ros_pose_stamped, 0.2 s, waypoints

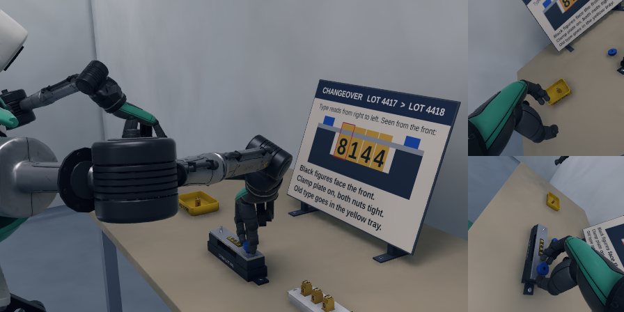R 497 -205 69, 1 0 -100, 30 95 0, 30, tips 15 24 124, 24 69 126, 6 69 125, -10 40 66, -21 39 59. L 436 185 165, 0 -1 -100, -100 -1 0, 51, tips 15 -14 124, 23 -80 126, 6 -79 125, -10 -40 66, -21 -39 59. Base. Camera 11 -1055 511, 46 85 -27, 87 -48 -4
right_pose: {position: {x: 0.4968, y: -0.2046, z: 0.0694}, orientation: {x: 0.154, y: 0.988, z: 0.000, w: 0.006}}
right_gripper: {position: 0.0299}
right_thumb: {thumb_x: 0.0152, thumb_y: 0.0243, thumb_z: 0.1243}
right_index: {index_x: 0.0240, index_y: 0.0692, index_z: 0.1256}
right_middle: {middle_x: 0.0059, middle_y: 0.0690, middle_z: 0.1249}
right_ring: {ring_x: -0.0097, ring_y: 0.0397, ring_z: 0.0658}
right_little: {little_x: -0.0210, little_y: 0.0390, little_z: 0.0594}
left_pose: {position: {x: 0.4360, y: 0.1849, z: 0.1650}, orientation: {x: 0.710, y: -0.704, z: 0.002, w: 0.002}}
left_gripper: {position: 0.0505}
left_thumb: {thumb_x: 0.0151, thumb_y: -0.0139, thumb_z: 0.1244}
left_index: {index_x: 0.0233, index_y: -0.0795, index_z: 0.1256}
left_middle: {middle_x: 0.0060, middle_y: -0.0794, middle_z: 0.1255}
left_ring: {ring_x: -0.0101, ring_y: -0.0402, ring_z: 0.0658}
left_little: {little_x: -0.0210, little_y: -0.0394, little_z: 0.0592}
base: {forward: 0.0000, left: 0.0000, turn_left: 0.000}

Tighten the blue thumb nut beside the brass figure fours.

right_pose: {position: {x: 0.4982, y: -0.2038, z: 0.0691}, orientation: {x: -0.103, y: 0.995, z: 0.002, w: 0.005}}
right_gripper: {position: 0.0298}
right_thumb: {thumb_x: 0.0153, thumb_y: 0.0240, thumb_z: 0.1243}
right_middle: {middle_x: 0.0060, middle_y: 0.0680, middle_z: 0.1248}
right_ring: {ring_x: -0.0098, ring_y: 0.0398, ring_z: 0.0658}
right_little: {little_x: -0.0207, little_y: 0.0387, little_z: 0.0596}
left_pose: {position: {x: 0.4362, y: 0.1850, z: 0.1647}, orientation: {x: 0.710, y: -0.704, z: 0.002, w: 0.003}}
left_gripper: {position: 0.0508}
left_thumb: {thumb_x: 0.0151, thumb_y: -0.0140, thumb_z: 0.1244}
left_ring: {ring_x: -0.0101, ring_y: -0.0403, ring_z: 0.0655}
left_little: {little_x: -0.0214, little_y: -0.0394, little_z: 0.0585}
